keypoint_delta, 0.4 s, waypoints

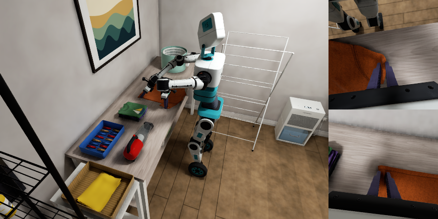R -224 1093 1582, -53 83 19, 34 0 94, 19. L 11 1097 1415, 0 100 0, -34 0 -94, 14. Base. Camera 1111, 0 62 78, 100 0 0

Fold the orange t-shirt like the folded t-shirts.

R502502507503500505498500492 L502502509503500505497500489 B500500500
